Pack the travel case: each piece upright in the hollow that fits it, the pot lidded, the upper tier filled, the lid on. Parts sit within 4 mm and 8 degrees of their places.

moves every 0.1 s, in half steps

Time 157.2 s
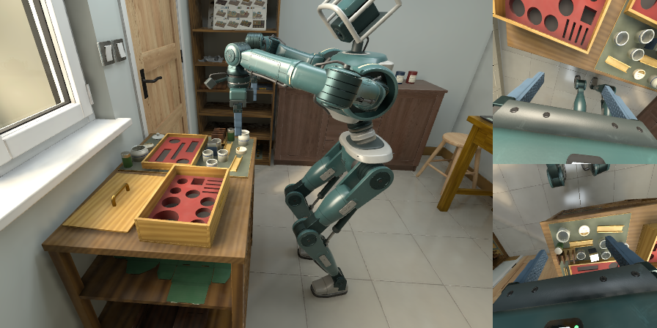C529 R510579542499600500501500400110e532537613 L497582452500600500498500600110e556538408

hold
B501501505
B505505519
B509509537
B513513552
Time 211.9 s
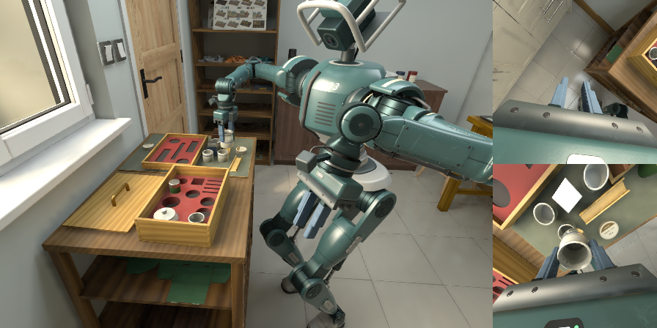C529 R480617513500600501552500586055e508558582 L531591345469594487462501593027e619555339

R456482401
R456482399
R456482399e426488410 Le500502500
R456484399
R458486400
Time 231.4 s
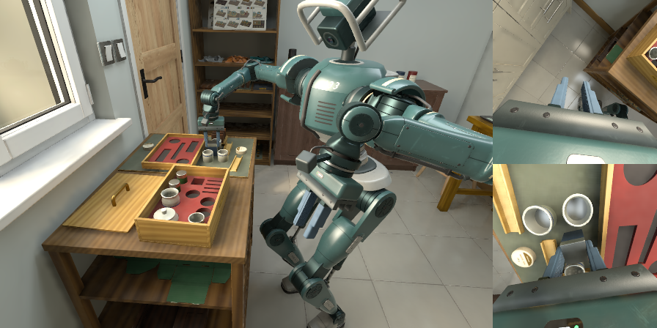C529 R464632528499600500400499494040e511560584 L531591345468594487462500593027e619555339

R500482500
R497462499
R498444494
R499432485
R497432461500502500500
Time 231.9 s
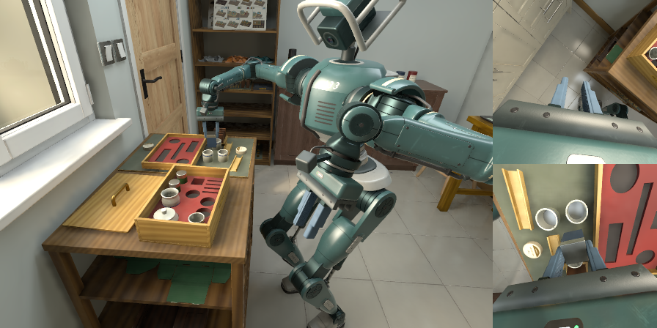C529 R464619525499600500400499494040e512558585 L531590346468594487462500593027e619555339

R494440436500504500500
R495452419502506499500e439492454 Le500502500
R493462409500508500500e431490444
R491472403500508500500e430492436
R492480401500508500500e436492427
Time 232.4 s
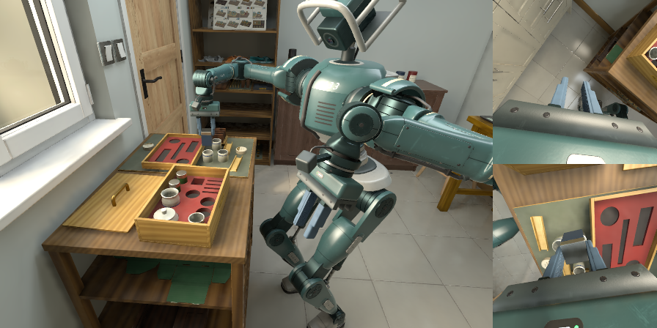C529 R462608501499600500400499501040e496557572 L531590345468594487462500593027e619555339

R494486400500508500500e438492422
R494490400500508500500e447492421
R492496399498508501500
R492502399498508501500
R494508400498508501500
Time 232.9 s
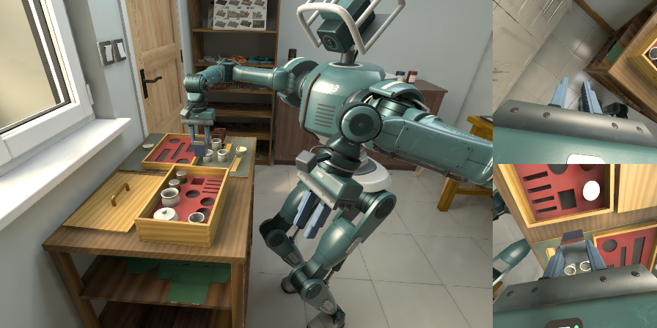C529 R460606473500600500400500509040e481555548 L531590345469594487462500593027e619556338

R496516404500508500500
R494524417
R496532434499502503500
R497542463
R499550485
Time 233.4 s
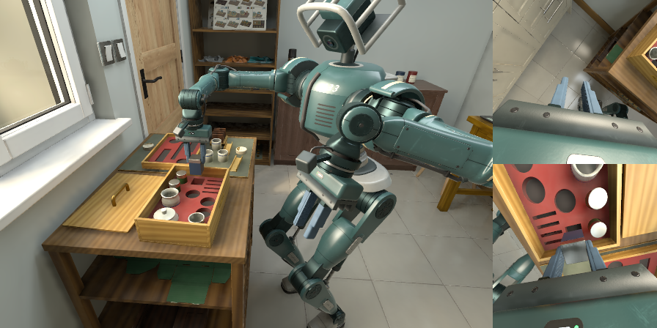C529 R459615456499600500401499512040e475558530 L531591345468594487462500593027e619556338

R499546498
R500536500
R501520502
hold
hold
hold
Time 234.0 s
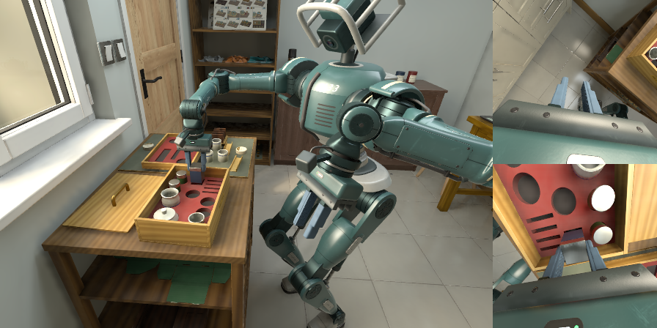C529 R459622456499600500401499512040e475562529 L531591345468594487462500593027e619556338

R500500500
R500502500
R502506499
R502508499
R500510500
R500510500
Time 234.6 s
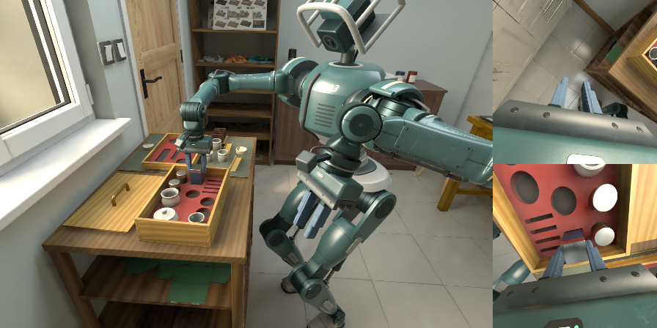C529 R459624456499600500401499512040e475563529 L531591345468594487462500593027e619556338

R500510500
R499508498
R499508498
R500510500
R500510500
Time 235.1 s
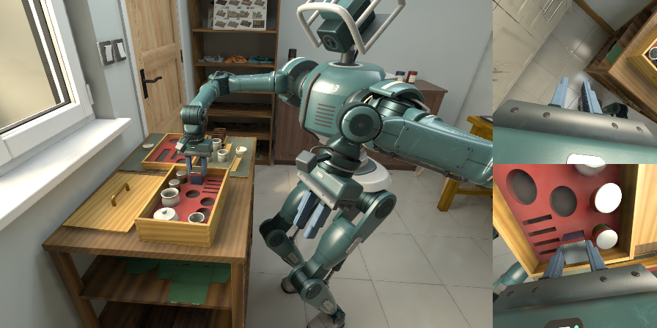C529 R459626456499600500401499512040e476564529 L531591345468594487462500593027e619556338

R498510501
R500510500
R501510502
R500508500
R500508500
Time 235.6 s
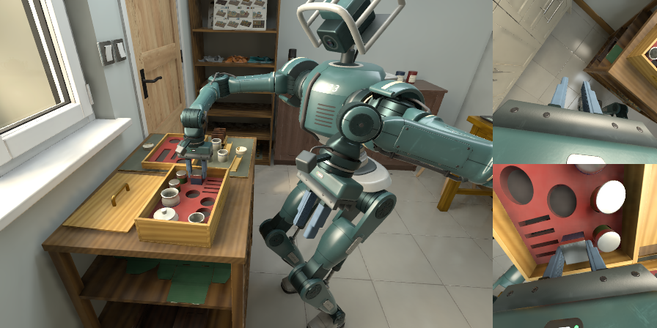C529 R459629456499600500401499512040e476566529 L531591345468594487462500593027e619556338

R500508500
R500506500
R500500500
hold
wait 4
R500500500500500500510
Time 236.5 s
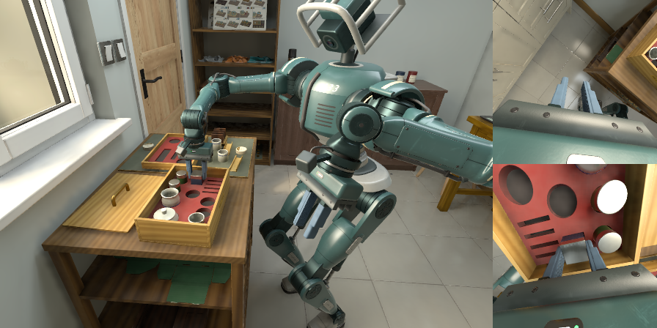C529 R459630456499600500401499512041e476566529 L531591345468594487462500593027e619556338

R500500500500500500505
R500496500
R500480500
R501462502
R501458515
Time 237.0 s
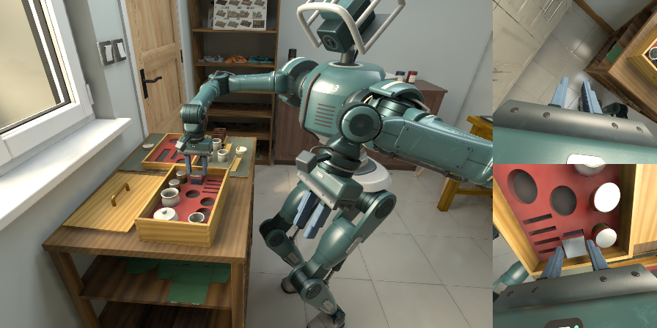C529 R459624456499600500401499512045e476564529 L531591345468594487462500593027e619556338

R503462533
R505470562499502498500
R508478588499506498506
R509484603500508500500
R510488607502508499505
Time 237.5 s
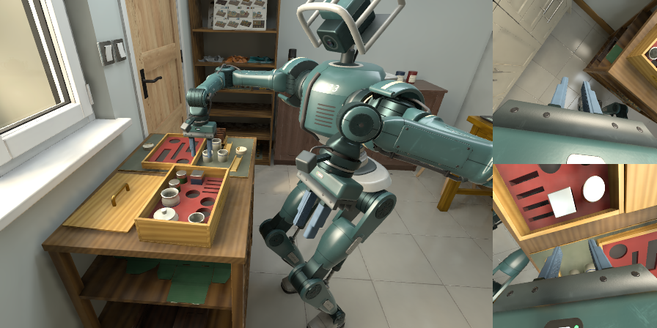C529 R461617478499600499401499516054e480561548 L531591345468594487462500593027e619556339

R508492607502508499500
R509496609502508499500
R509500609502508499500
R509502609500510500500
R509504609500510500500
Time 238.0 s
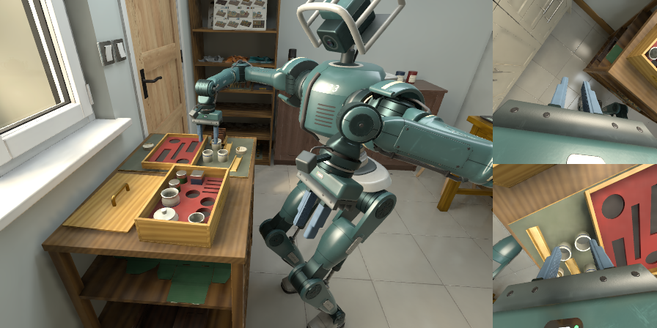C529 R464617508498600499403499525054e497560573 L531591345468594487462500593027e619556339

R511506609502510499503
R510510607502508499500
R508514605500508500500
R508520601500508500500
R509526590
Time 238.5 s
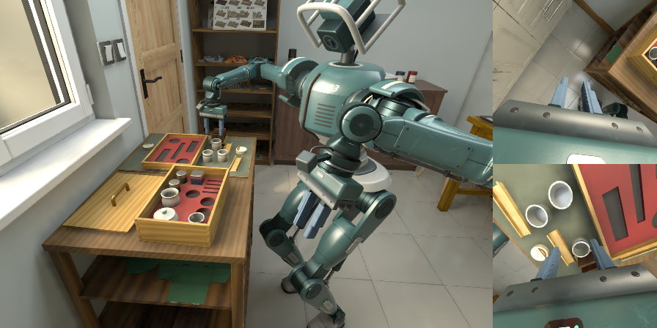C529 R467621537498600500405499532057e519559589 L531591345468594487462500593027e619556339

R505530562
R501528534500502500500
R500518513
R501506504
hold
hold
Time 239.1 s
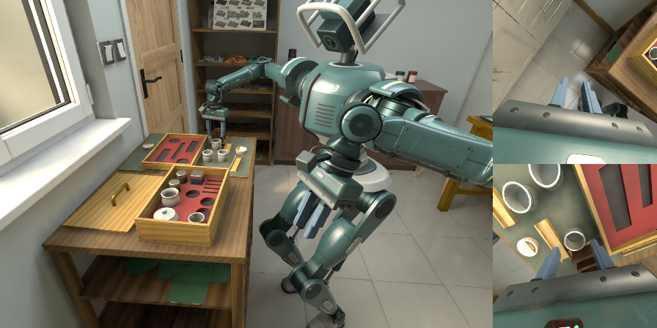C529 R467626544499600500405499533057e525558591 L531591345468594487462500593027e619556338

R500520500
R502540499
R502544499501500497500
R500536500
R500520500
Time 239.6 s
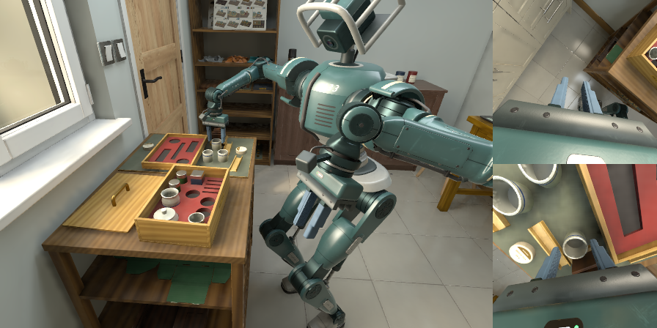C529 R467634544500600500405500532057e522559590 L531591345468594487462500593027e619556338

R500506500
hold
R500500500500500500479
hold
hold
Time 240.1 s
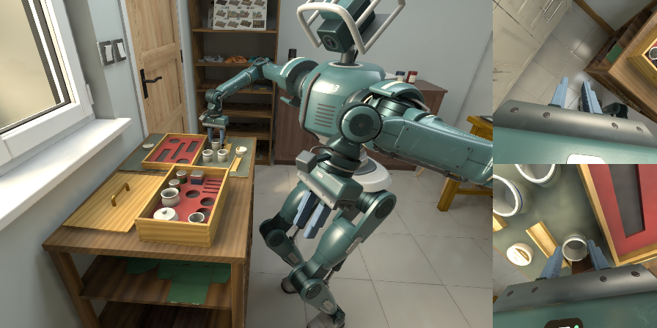C529 R467635543499600500405499532045e522559590 L531591345468594487462500593027e619556338

hold
R500496500
R500480500
R499462496
R498454475
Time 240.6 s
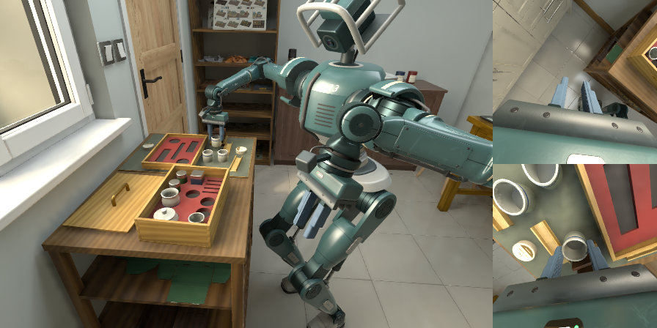C529 R467629543499600500405499533044e523558591 L531590345468594487462500593027e619556338

R496454453
R493456426500502500500
R491460408500504500500
R491468397500506500500e425500455 Le500500500
R492472395500506500500
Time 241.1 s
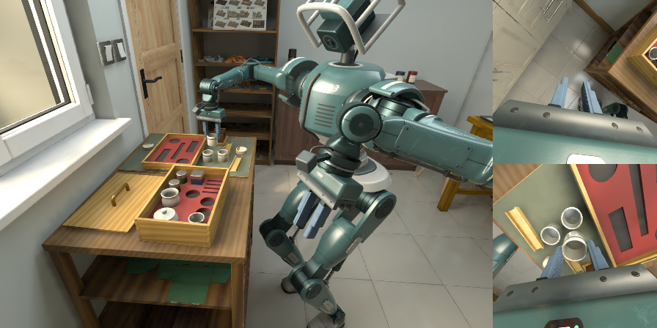C529 R465619519499600500407499536044e509560583 L530590345468594487462500593027e619556338

R490474395500508500500
R492478393500508500500
R491480391500506500500
R490484393498506501500
R490486393498508501500e440494413
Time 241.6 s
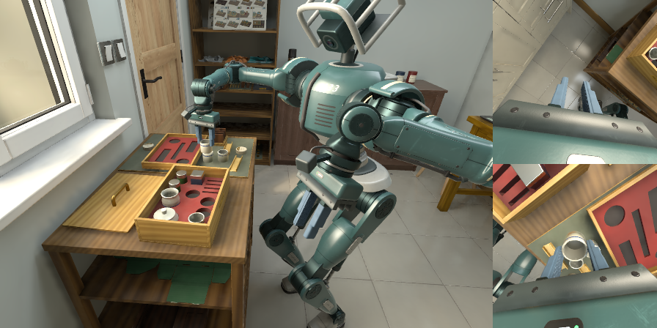C529 R462613490500600500409500542044e489559563 L531591345468594487462501593027e619556338

R491488391498508501500e448490406
R491492391500506500500
R491496391500506500500
R491500391498508501500
R491504391499508503500
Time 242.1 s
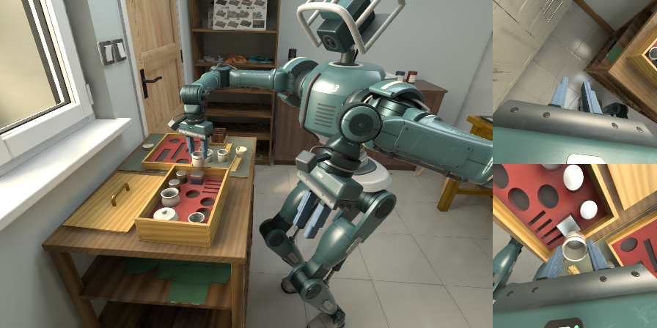C529 R460612459500600500413500549044e476558535 L531591345469594487462501593027e619556338

R490512393499506503500
R489520398498504501500
R491534416
R494546441498502501500
R496548470
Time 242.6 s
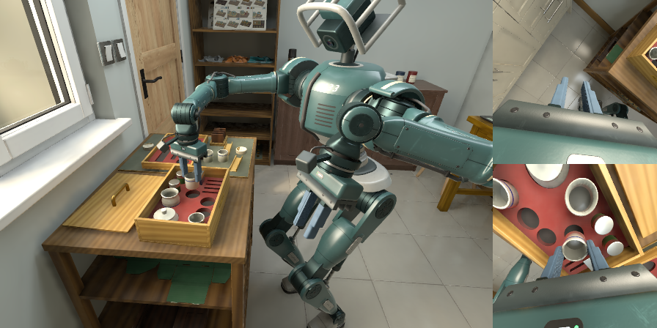C529 R458620437500600500414500552044e475562511 L531591345469594487462500593027e619556338

R497540491
R500522500
R501506502
hold
hold
hold
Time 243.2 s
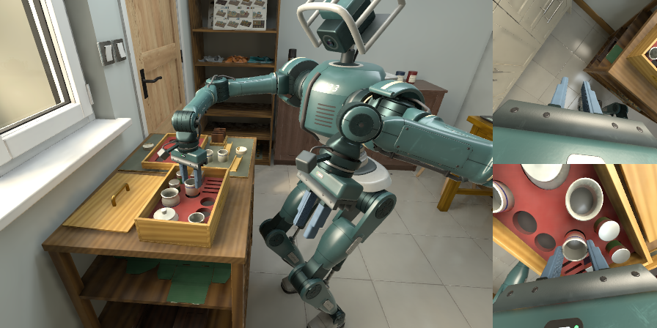C529 R458624436500600499414500552044e475564510 L531591345468594487462500593027e619556339

R500504500
R501506502
R501508502
R498508501
R500510500
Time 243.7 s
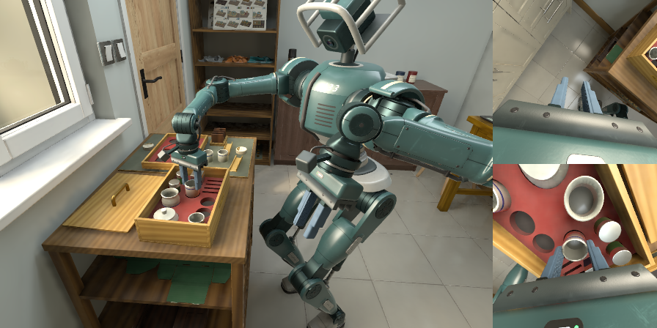C529 R458626437500600499414500552044e475565510 L531591345468594487462500593027e619556339

R500510500
R500508500
R500508500
R500510500
R500510500
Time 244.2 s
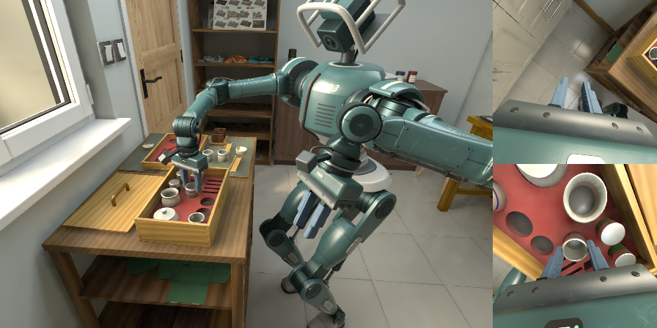C529 R458629437500600499414500552044e476567510 L531591345468594487462500593027e619556339

R500508500
R500508500
hold
R500500500
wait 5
R500500500500500500510
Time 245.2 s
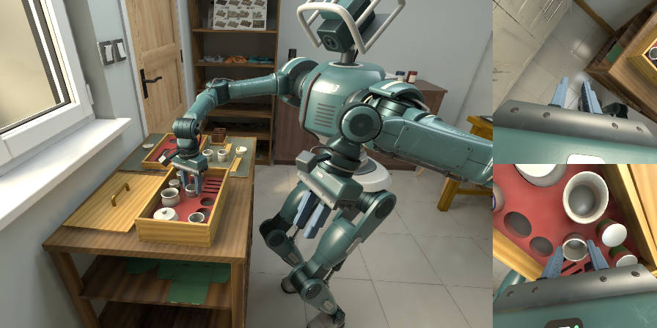C529 R458630437500600499414500552044e476567510 L531591345468594487462500593027e619556338

R500500500500500500506
R500498500
R500484500
R500466500
R501458508
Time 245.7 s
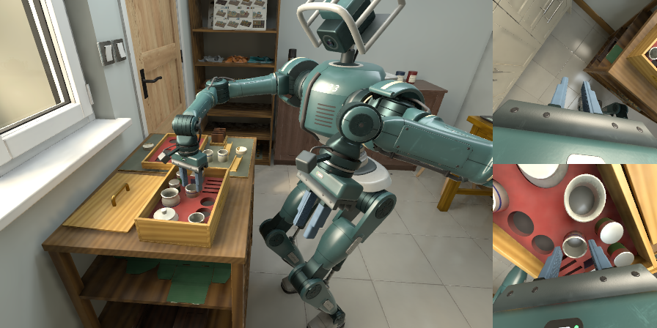C529 R458626437500600499414500552050e475565510 L531591345468594487462500593027e619556338

R505462520
R512470545500502500500
R517478571500504500503
R521486588502506499500
R523492596502508499500
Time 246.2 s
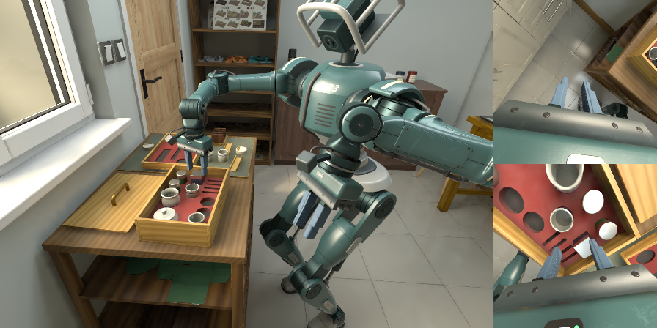C529 R461619451499600499416500554053e475562525 L531591345468594487462500593027e619556339

R524496598502508499500
R525500599500508500500
R525504599499510498500
R525504599501510497503
R525506599502510499500
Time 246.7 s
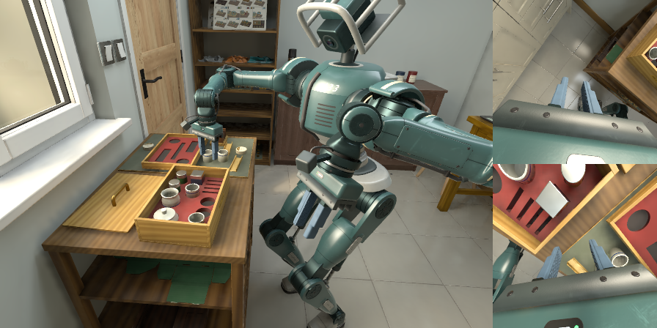C529 R468618478499600499421500561056e483562552 L531591345468594487462500593027e619556339

R524510598502510499500
R524512598502508499500
R524514598502508499500
R524518591499508498500
R522522579499506498500
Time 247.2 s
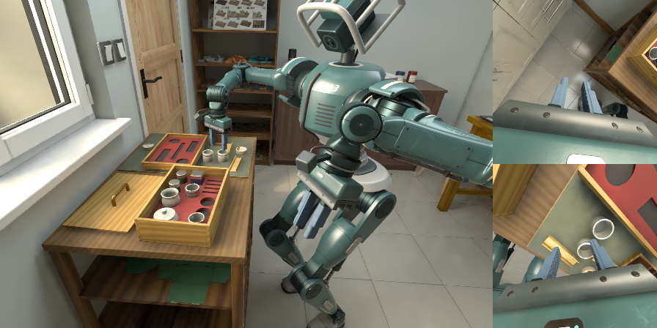C529 R475622505499600500426500567056e500561576 L531591345468594487462500593027e619556339

R514524557
R508524533
R503514516
R501504504
R500500500
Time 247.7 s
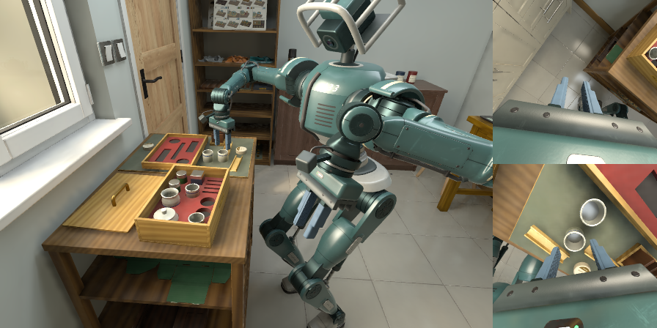C529 R477627514499600500427500568056e507561582 L531591345468594487462500593027e619556339

hold
R500502500
R500516500
R499534498
R499538498
R500534500501500502500
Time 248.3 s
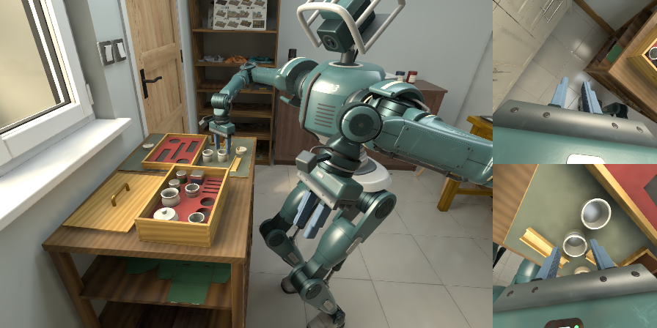C529 R477632513500600500427500568056e506563581 L531591345468594487462500593027e619556338

R502520499
hold
R500502500
R500500500500500500480
R500500500
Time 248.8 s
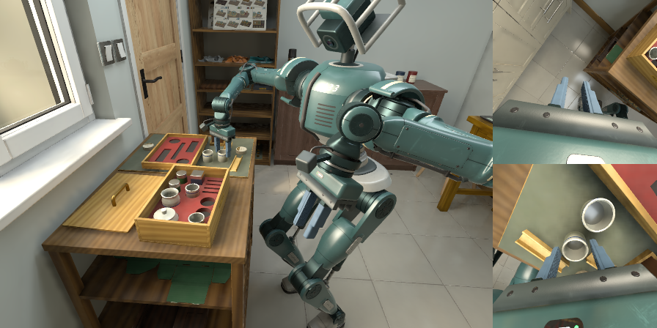C529 R477635513499600500427499568051e506563581 L531591345468594487462500593027e619556338

hold
hold
R500498500
R500484500
R499464496
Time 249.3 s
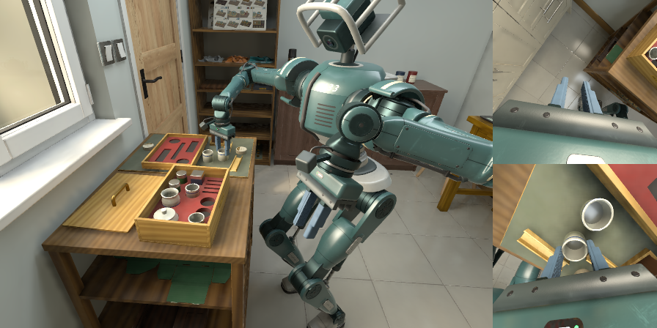C529 R477633513499600500427499568044e506563581 L530591345468594487462500593027e619556338

R499448479
R496442459500502500500e469486477
R494444434500504500500
R494452417500506500500
R494464406500508500500
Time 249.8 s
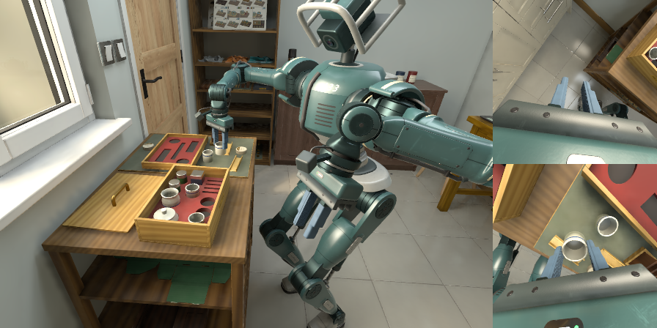C529 R476618497499600500429499571045e496561572 L531591345468594487462500593027e619556339

R493470403500508500500
R495476402500508500500
R494480400500508500500e446492409
R494486400498506501500e455492403
R494490400498506501500e462492405
